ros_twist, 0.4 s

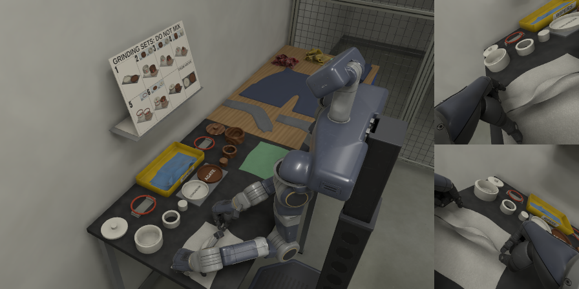R 333 201 45, 2 17 -98, 100 1 2, 0, tips 14 29 124, 18 43 123, 6 45 63, -10 43 56, -22 42 51. L 354 386 12, 3 -18 -98, -100 -1 -3, 71, tips 14 15 121, 15 -99 126, 7 -44 75, -10 -40 66, -21 -40 59. Base. Camera -92 982 1170, 38 -68 -63, -87 -49 1

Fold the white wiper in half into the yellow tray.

right_twist: {linear: {x: 0.000, y: 0.000, z: 0.000}, angular: {x: 0.00, y: 0.00, z: 0.00}}
right_gripper: {position: 0.000}
right_thumb: {thumb_x: 0.000, thumb_y: 0.000, thumb_z: 0.000}
right_index: {index_x: 0.000, index_y: 0.000, index_z: 0.000}
right_middle: {middle_x: 0.000, middle_y: 0.000, middle_z: 0.000}
right_ring: {ring_x: 0.000, ring_y: 0.000, ring_z: 0.000}
right_little: {little_x: 0.000, little_y: 0.000, little_z: 0.000}
left_twist: {linear: {x: 0.001, y: 0.000, z: 0.023}, angular: {x: 0.00, y: 0.00, z: 0.00}}
left_gripper: {position: 0.070}
left_thumb: {thumb_x: 0.000, thumb_y: 0.000, thumb_z: 0.000}
left_index: {index_x: 0.000, index_y: -0.007, index_z: -0.003}
left_middle: {middle_x: 0.000, middle_y: 0.000, middle_z: 0.000}
left_ring: {ring_x: 0.000, ring_y: 0.000, ring_z: 0.000}
left_little: {little_x: 0.000, little_y: 0.000, little_z: 0.000}
cmd_vel: {linear: {x: 0.000, y: 0.000}, angular: {z: 0.000}}
